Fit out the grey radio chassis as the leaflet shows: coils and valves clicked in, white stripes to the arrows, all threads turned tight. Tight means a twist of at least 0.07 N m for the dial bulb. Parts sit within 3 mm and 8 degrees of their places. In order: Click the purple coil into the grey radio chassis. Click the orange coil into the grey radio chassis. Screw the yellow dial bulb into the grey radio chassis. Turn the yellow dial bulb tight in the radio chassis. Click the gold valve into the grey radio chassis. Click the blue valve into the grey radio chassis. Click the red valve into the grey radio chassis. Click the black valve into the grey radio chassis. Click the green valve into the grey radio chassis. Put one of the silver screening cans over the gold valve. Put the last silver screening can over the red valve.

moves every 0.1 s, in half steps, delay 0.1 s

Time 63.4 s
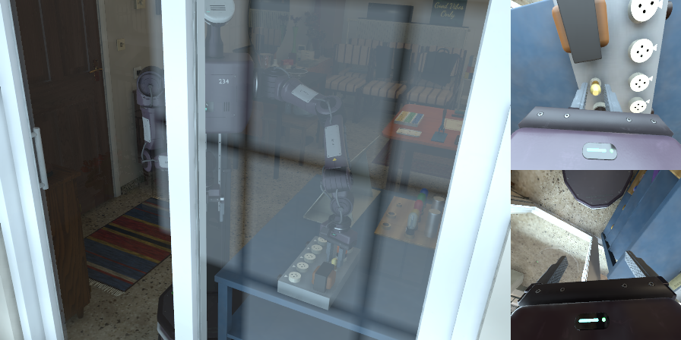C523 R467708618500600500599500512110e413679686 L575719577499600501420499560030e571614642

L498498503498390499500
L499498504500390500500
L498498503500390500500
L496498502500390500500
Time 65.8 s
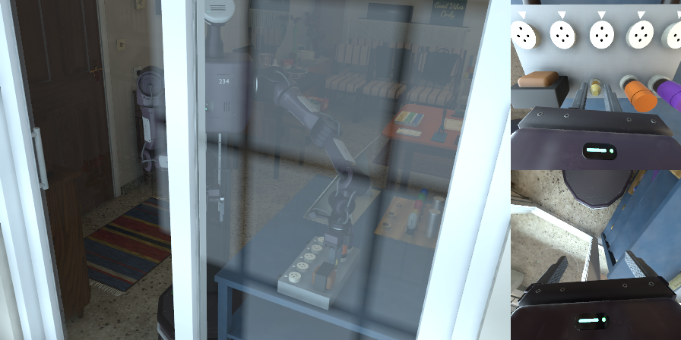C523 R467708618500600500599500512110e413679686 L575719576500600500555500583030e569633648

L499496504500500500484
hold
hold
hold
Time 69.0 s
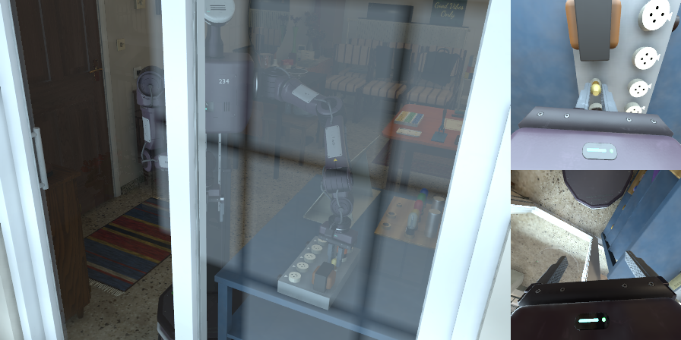C523 R467708618500600500599500512110e413679686 L575720576499600500424500565019e571613642

L496494502500576500500
L495496503500548500500
L495496503500524500500
L495496503500510500500
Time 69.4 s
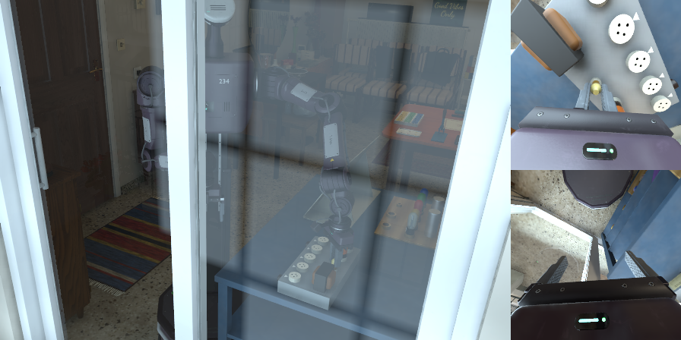C523 R467708618500600500599500512110e413679686 L576720576500600500470500595019e570610641

hold
hold
L495496503500500500512
hold
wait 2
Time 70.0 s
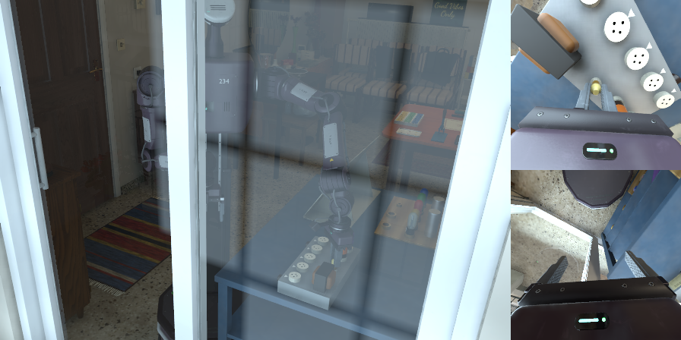C523 R467708618500600500599500512110e413679686 L576720576500600500474500597019e570610641

hold
hold
hold
hold
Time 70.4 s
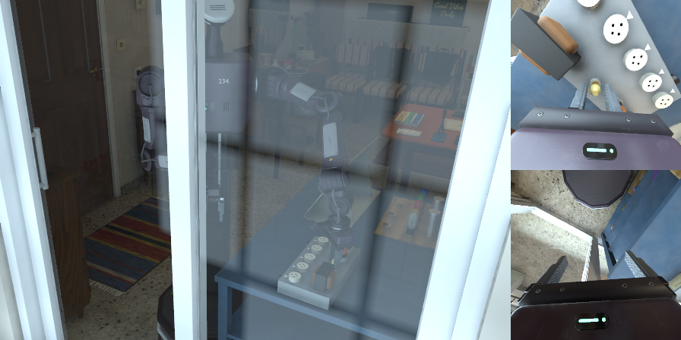C523 R467708618500600500599500511110e413679686 L575719576500600500474500597031e570610641

hold
hold
L498498503
L500500503
hold
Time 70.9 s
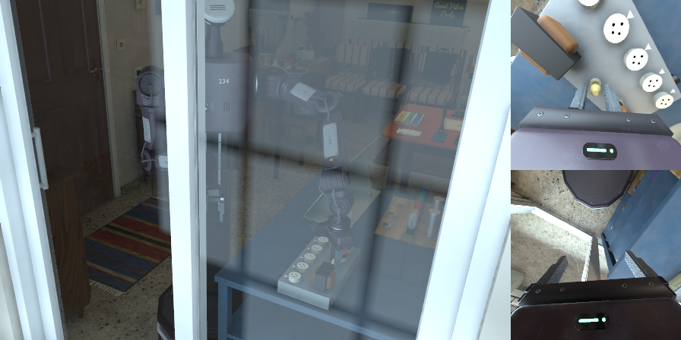C523 R467708618500600500599500512110e413679686 L575719576500600500474500597031e570610641

L498498503
hold
hold
L498476503
L499452504
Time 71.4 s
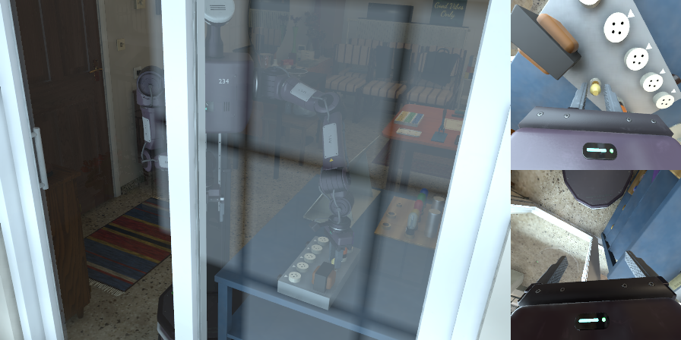C523 R467708618500600500599500512110e413679686 L575719577500600500474500597031e570610641

L507436511
L518432519
L532442533500494500500
L545460546502486501500
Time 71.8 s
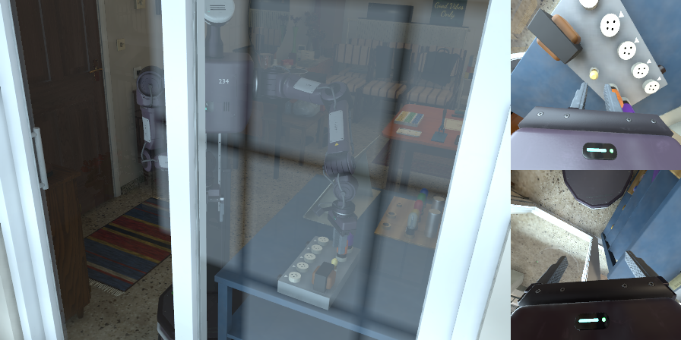C523 R467708618500600500599500512110e413679686 L579706579500600500473500596031e575602645

L558480556502476501500
L567492561500468500500e548512556
L569496565500464500500
L569498567500464500520
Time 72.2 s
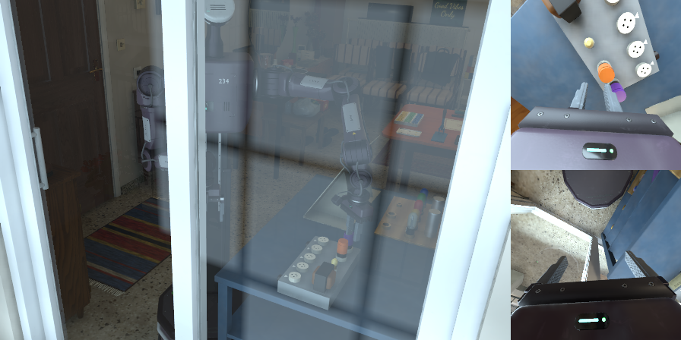C523 R467707618500600500599500512110e413679686 L593702591500600500455500589031e586600657

L569498565500464500500
L569498565500462500500
L569498565501462498500
L569498565501464498500
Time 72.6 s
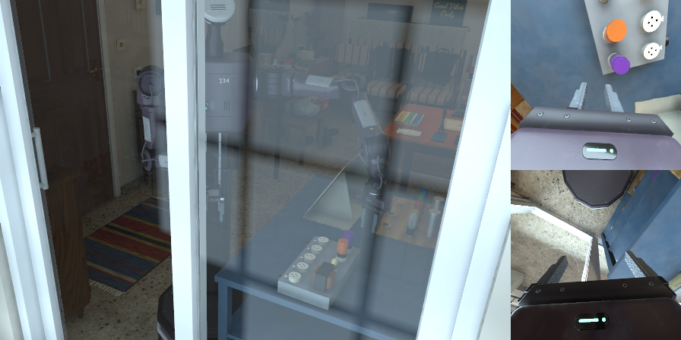C523 R467708618500600500599500512110e413679686 L609702605499600500431500573041e593601670

L569498565500464500500
L569498565500464500500
L569498565500464500500
L569498565500464500500
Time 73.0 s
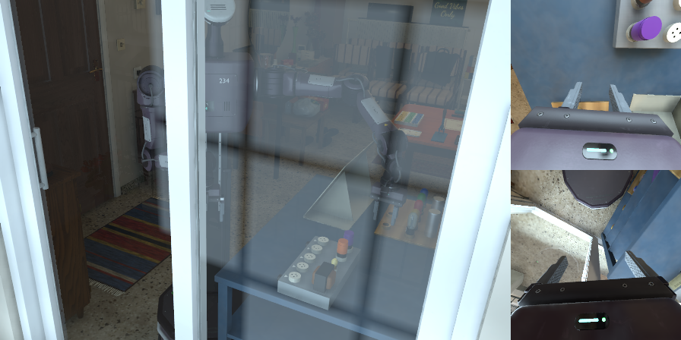C523 R467708618500600500599500512110e413679686 L625702619499600500414499551051e597602680

L568498566501464498500
L568496566500464497500
L569496565498464499500
L569498565500464500500
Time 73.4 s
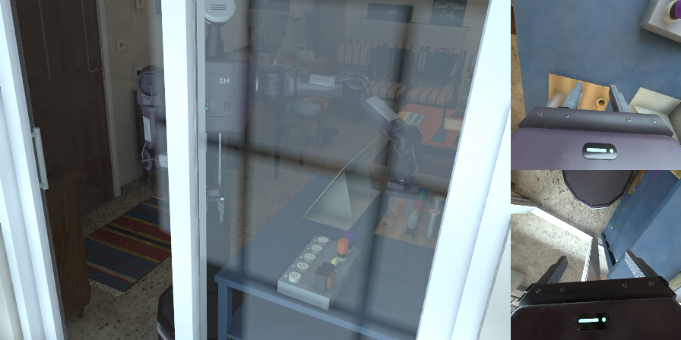C523 R467708618500600500599500512110e413679686 L641702632500600500403500525051e599604687

L566498562501464498500
L557498553501468498500
L543496542500476500500
L528496530498484499500
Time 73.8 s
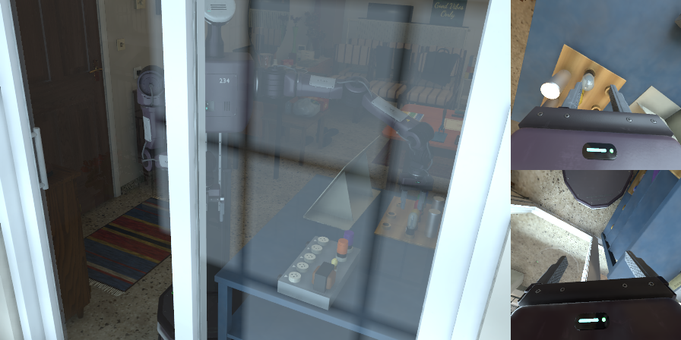C523 R467708618500600500599500512110e413679686 L655703645500600500400500500051e599606687

L512496514
hold
L496498502
hold
hold
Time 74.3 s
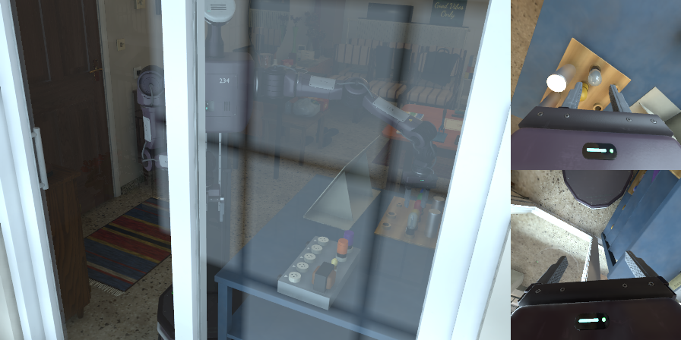C523 R467708618500600500599500512110e413679686 L658703647500600500400500495051e598607686

hold
hold
L493496502
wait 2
L496498502
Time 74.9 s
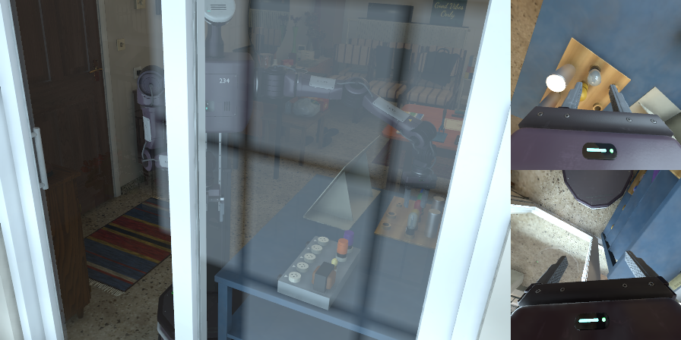C523 R467708618500600500599500512110e413679686 L658702647500600500400500495051e598606687

hold
B497501499
B489506494
B478512487
B466518481
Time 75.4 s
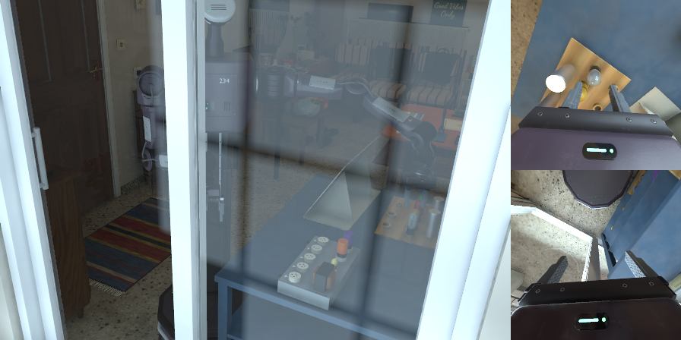C523 R467708619500600501599500511110e414679689 L658703647500600500400500496051e599607688

B457522476
B451526472
B447528470
B446529470
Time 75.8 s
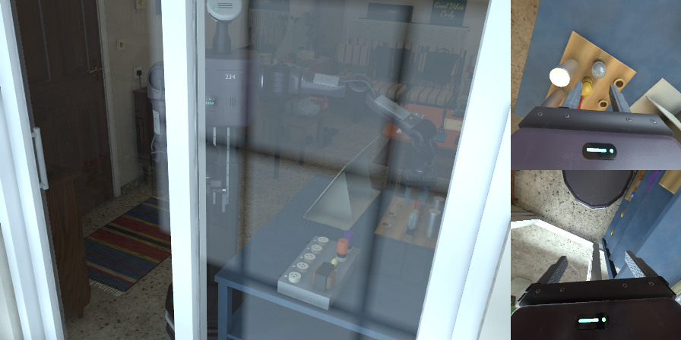C523 R468707639500600500600500504110e419679711 L661703653500600499400500503051e605606697

B448528471
B453526473
B459522476
B468517481
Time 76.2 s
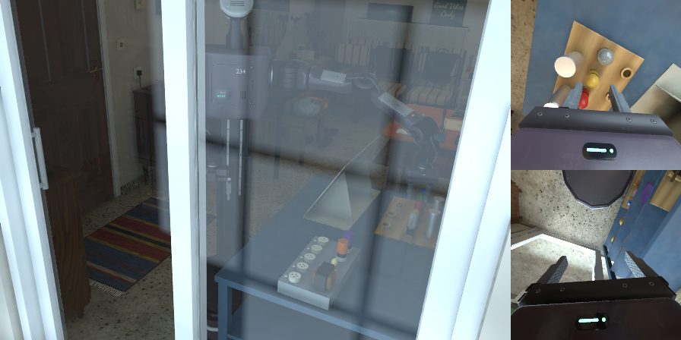C523 R472707663500600500600500495110e430679739 L665703660500600499401500512051e613607708

B479511488
B491505495
hold
hold
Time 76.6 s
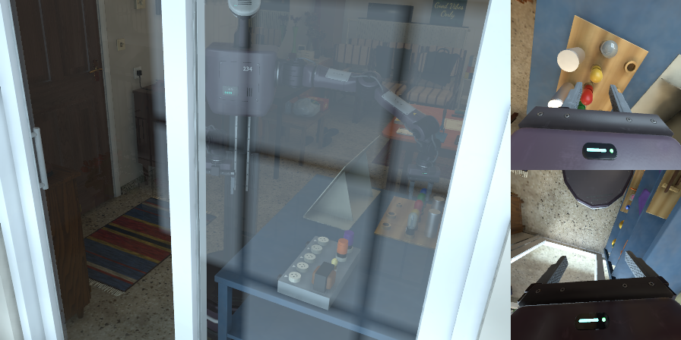C523 R474707674500600500600500491110e435679751 L667703663500600499401500516051e617606713

hold
hold
hold
hold
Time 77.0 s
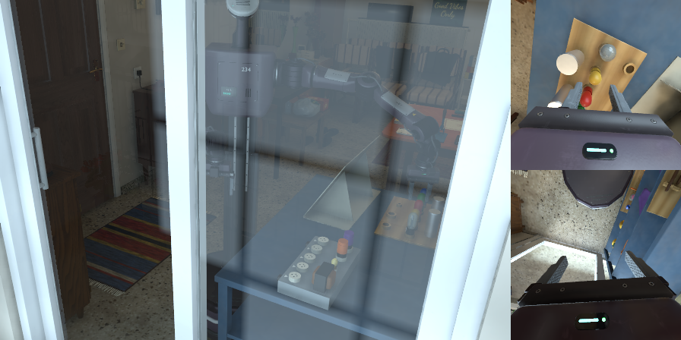C523 R473708673500600500600500491110e435679751 L666703662500600500401500516051e616607713

hold
hold
hold
L498478503
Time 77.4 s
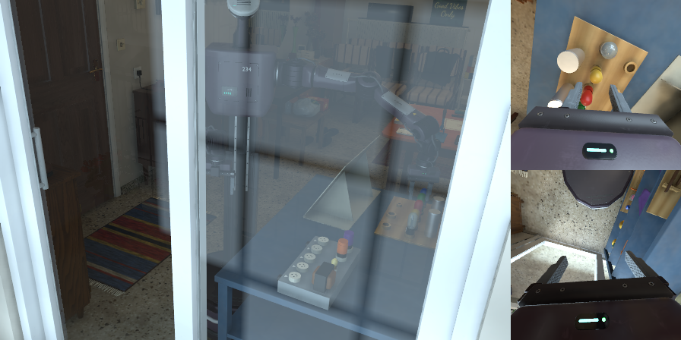C523 R474708673500600500600500491110e435679751 L666703662500600500401500516051e617607713

L496460505
L496468505
L498488506
L496518505
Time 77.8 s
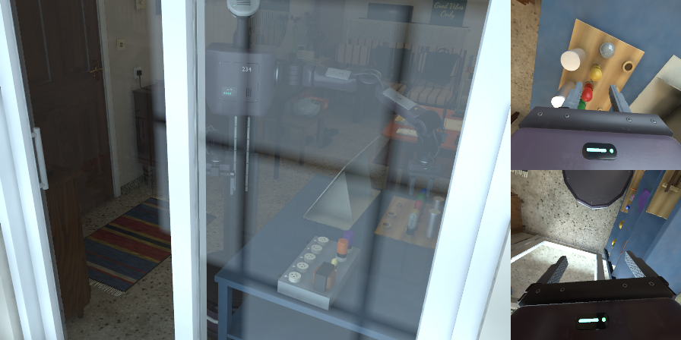C523 R474707673500600500600500491110e435679751 L666698662500600499401500516051e617605715

L495542503
L498544503
L498532503
L496516502
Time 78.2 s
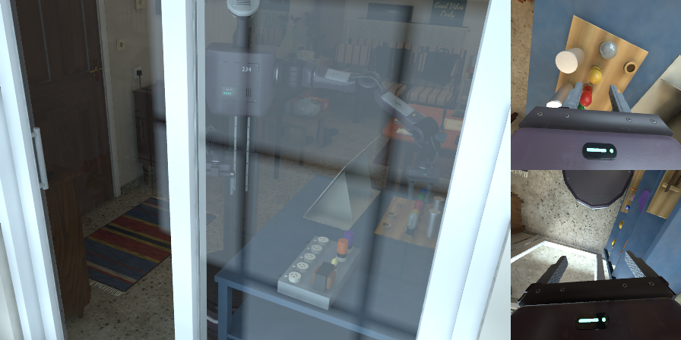C523 R474708673500600500600500491110e435679751 L666705663500600500401500516051e616607713

L498502503
hold
hold
hold
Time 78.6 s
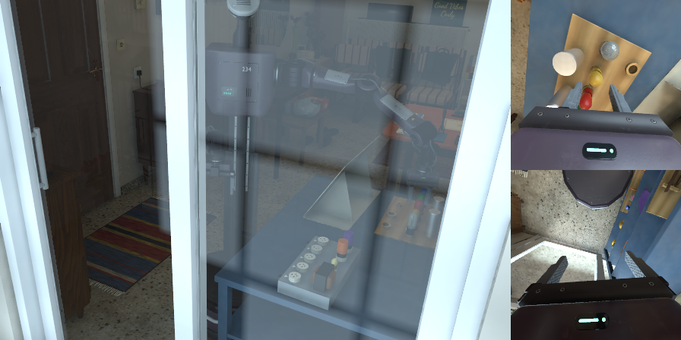C523 R474708673500600500600500491110e435679751 L666707662500600500401500516051e616608712

L498498503500482500500
L498498503500462500500
L496498505500444500500
L495498503500428500500
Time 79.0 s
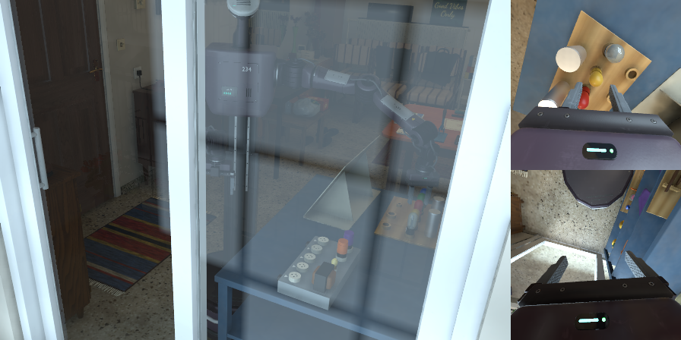C523 R474708673500600500600500491110e435679751 L667707662500600500400500496051e616609712

L498496503500418500500
L498496503500414500500
L496498505501414498500
L495498503500414500500
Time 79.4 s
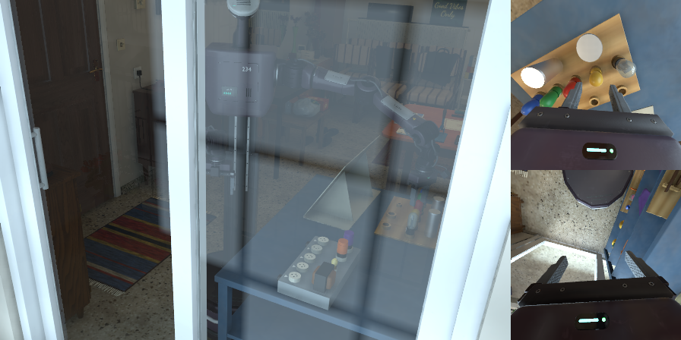C523 R474708673500600500600500491110e435679751 L667707663500600500416500445051e616610711

L496498505500414500500
L498498503500414500500
L496496502500416500500
L496496505500414500500
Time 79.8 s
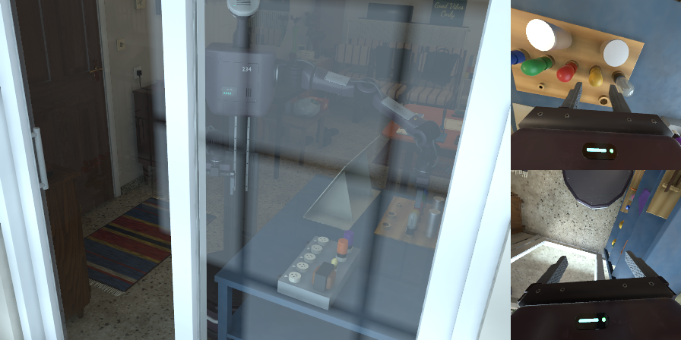C523 R474708673500600500600500491110e435679751 L667707663500600500468500405051e615612711

L496498505500414500500
L496498505501416498500
L496498505501420498500
L496498505500426500500
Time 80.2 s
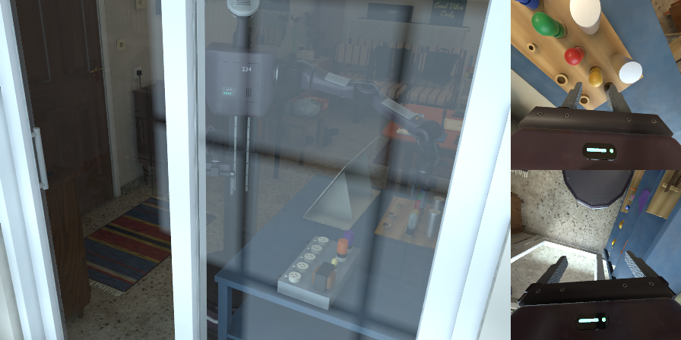C523 R474708673500600500600500491110e435679751 L667707663500600500532500405051e615614710

L495496503500444500500
L495496503500464500500
L496496505500482500500e498494499
hold
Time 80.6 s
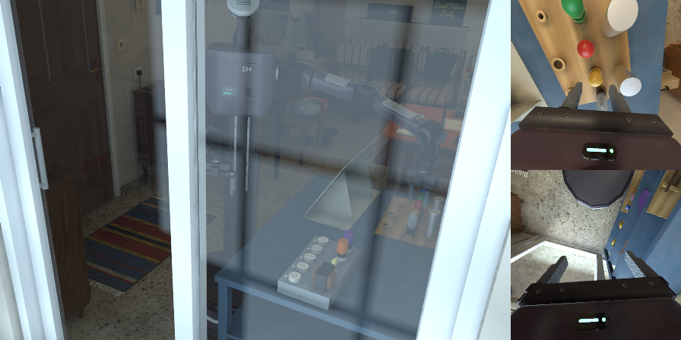C523 R474708673500600500600500491110e435679751 L667707663500600501570501429051e614615709

hold
L495498503
hold
hold
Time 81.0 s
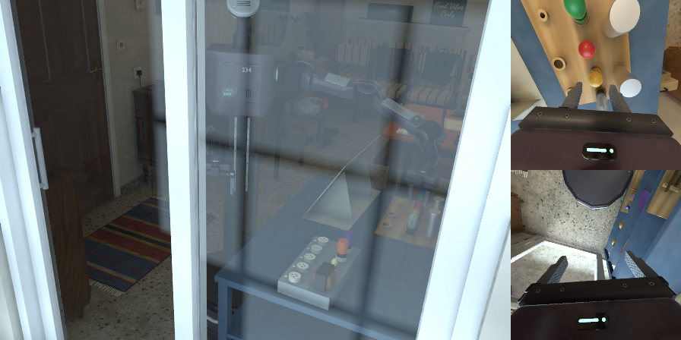C523 R474707673500600500600500491110e435679751 L667707663500600501570501429051e615614710

hold
L493496505
hold
hold
hold
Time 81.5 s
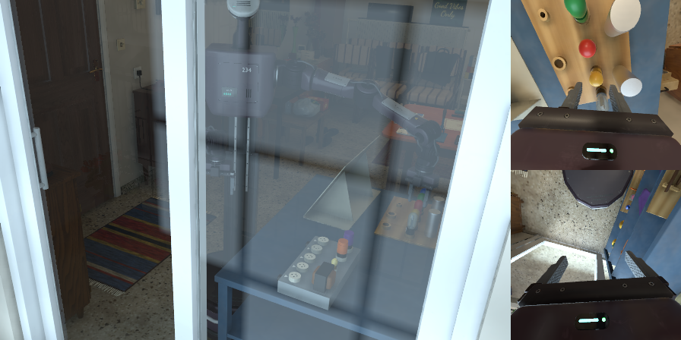C523 R474708673500600500600500491110e435679751 L666707663500600501570501429051e615614711

hold
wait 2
L496516505
L496534505e480526474
L496546502e473536463
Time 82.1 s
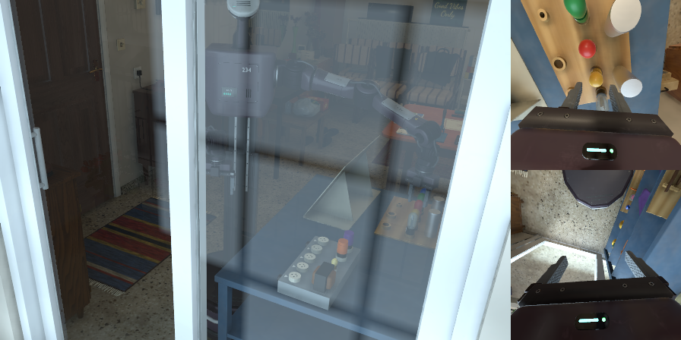C523 R474707673500600500600500491110e435679751 L667709663500600501570501429051e615614710

L496550502e465544457
L496546502498500499500e466546463
L495540503e475538477
L495532506
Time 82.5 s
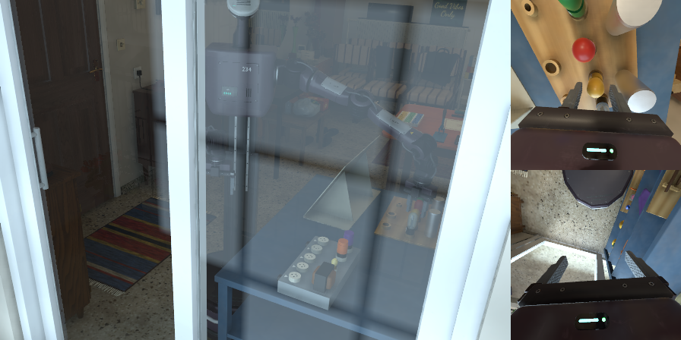C523 R474707673500600500600500491110e435679751 L667720663500600501570501429051e608623703

L496520505
L495508503
hold
hold
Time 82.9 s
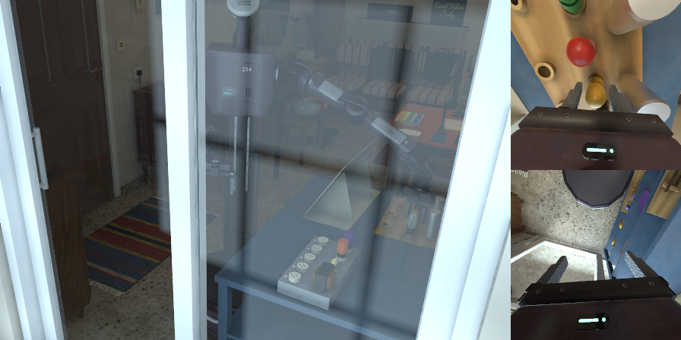C523 R474708673500600500600500491110e435679751 L666726663500600500570500429051e605628701

L496496505500500500460
L496496505500500500460
L495496503498500499460
hold
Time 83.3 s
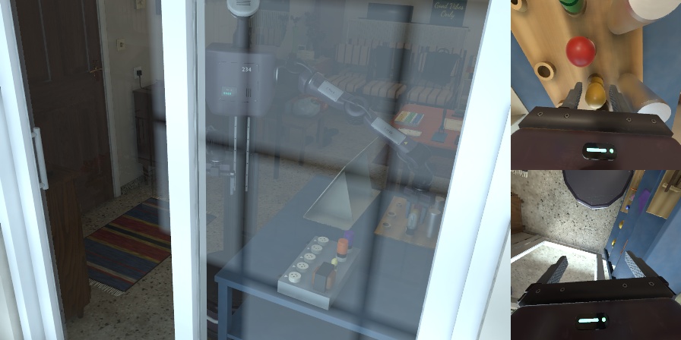C523 R474708673500600500600500491110e435679751 L667726663500600500570501429051e605628701

L495496506
L495496506500500500460
hold
hold
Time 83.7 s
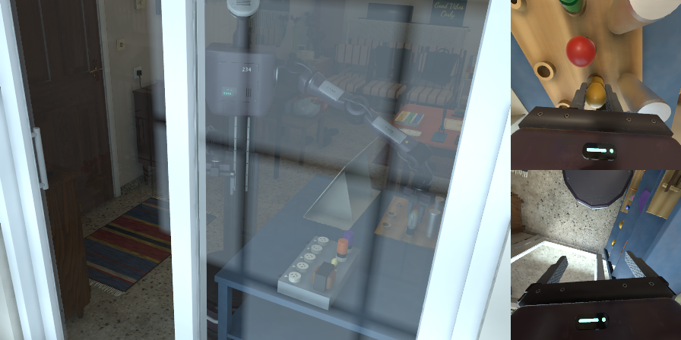C523 R474708673500600500600500491110e435679751 L667726663500600500570500429032e606627701

hold
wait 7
L496472505e520472516
L495448503e540446534
L493428505e539440541
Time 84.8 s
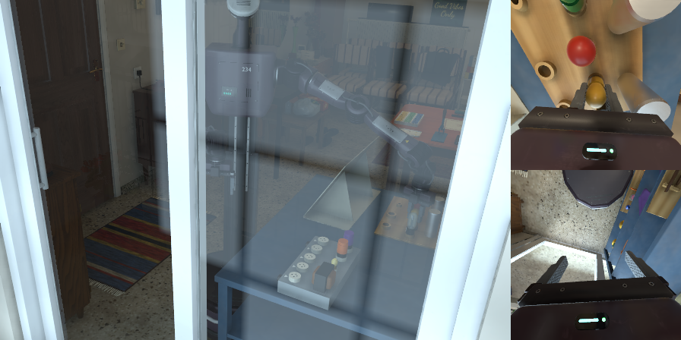C523 R474708673500600500600500491110e435679751 L667724663500600500570500429032e608625703

L491420505
L484418500
L473422492
L460432483500498500500
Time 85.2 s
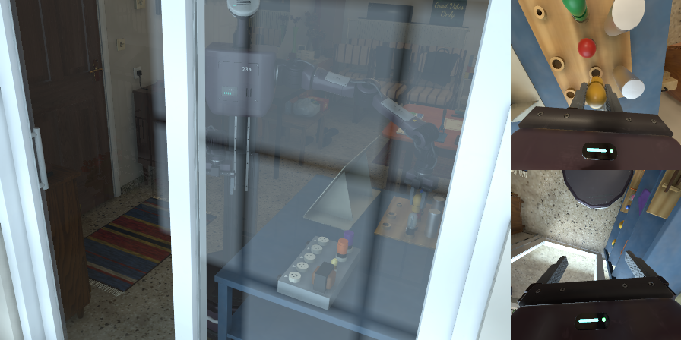C523 R474708673500600500600500491110e435679751 L666707662500600500570499429032e616612713

L447442476500494500500
L429458464502484501500
L412474456502472501500
L404490450500466500500
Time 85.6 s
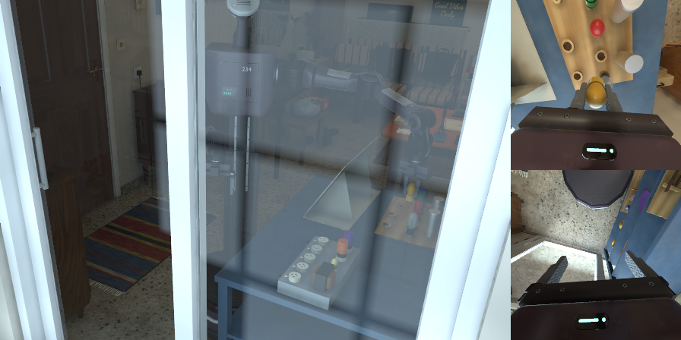C523 R474708673500600500600500491110e435679751 L657696658501600500573499432032e619607719

L403500449500464500500
L401504447499464502500
L403504449499466502500
L402504450500466500500e480504451
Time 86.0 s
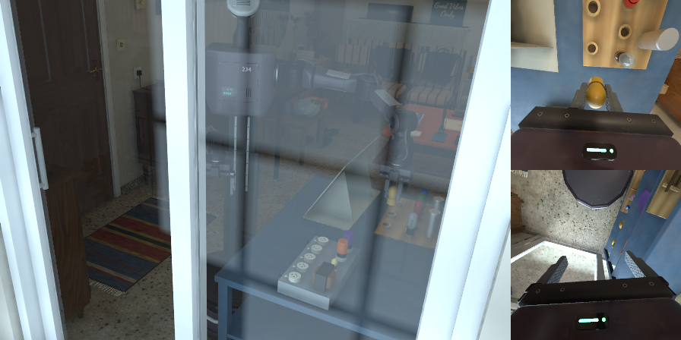C523 R474708673500600500600500491110e435679751 L634695645501600500590500456032e617608715

L402502450500464500500e476502450
L403502449499464502500e472500445
L403504452499466502500e469492440
L400502452500466500500e460484441
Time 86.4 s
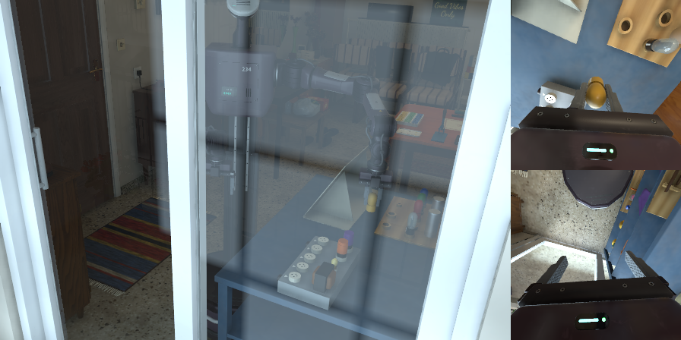C523 R474708673500600500600500491110e435679751 L612696634500600500598500481032e612608705

L401500455500464500500e456484440
L398502458500464500500e451488436
L400504462500466500500e449496439
L409510466498470499500e450504450
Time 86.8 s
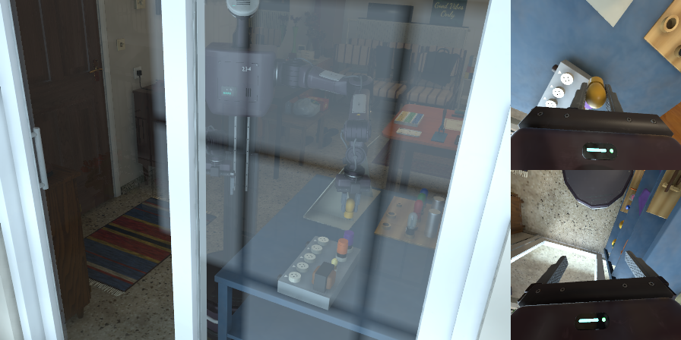C523 R474708673500600500600500491110e435678751 L590697623500600501600500508032e603605692

L421520474498474499500
L444534484499484502500
L465544490
L484546498
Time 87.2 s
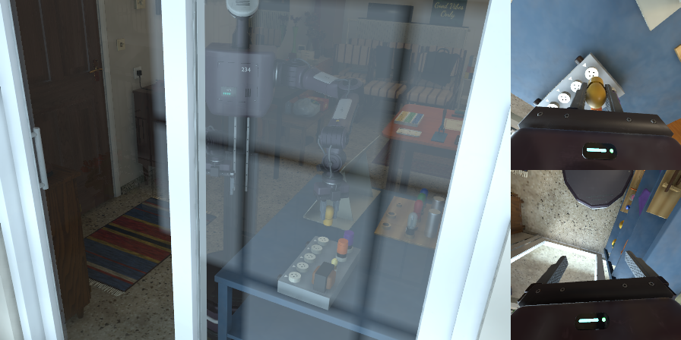C523 R474708673500600500600500491110e435679751 L573702617500600500597500526032e594607683

L494538501
L498520503
L498504503
hold
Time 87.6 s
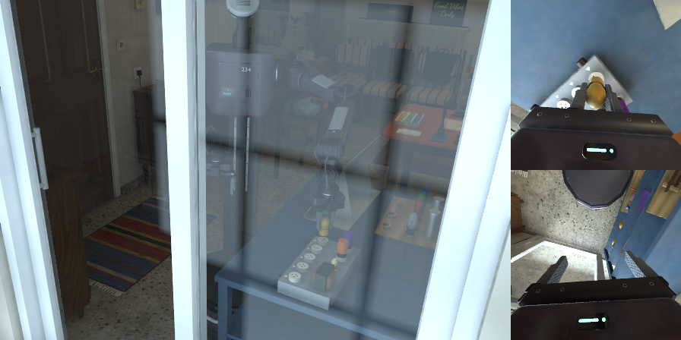C523 R474708673500600500600500491110e435679751 L571711616500600500596500526032e591612682

hold
hold
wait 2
L502498501
hold
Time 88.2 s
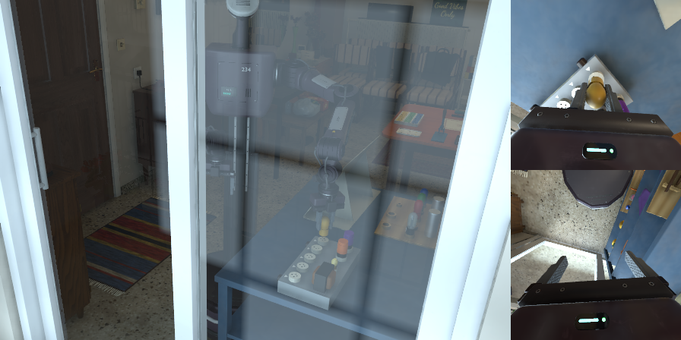C523 R474708673500600500600500491110e435679751 L571711616500600500596500526032e591612682

hold
hold
hold
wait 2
L499506502501498498500
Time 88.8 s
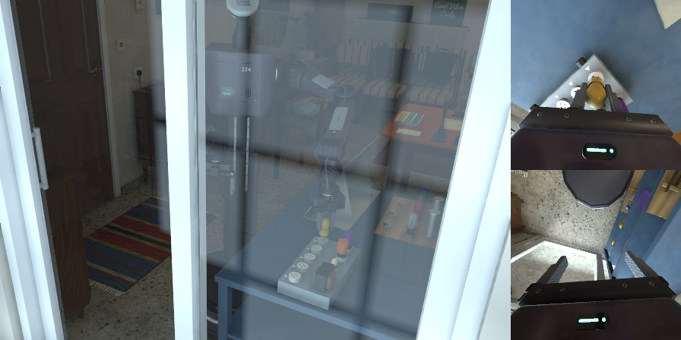C523 R474708673500600500600500491110e435679751 L572711616500600500597500526032e591612682

L499514502
L499516502500498500500
L499514502
L498516503
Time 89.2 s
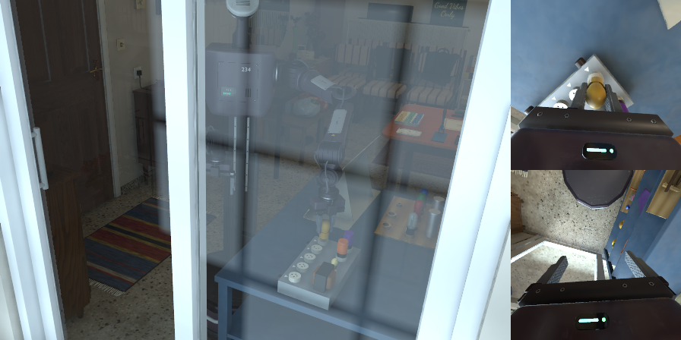C523 R474708673500600500600500491110e435679751 L572714616500600501596500528032e589613681

L500518503498500499500
L500518503
L500524503
L500534503
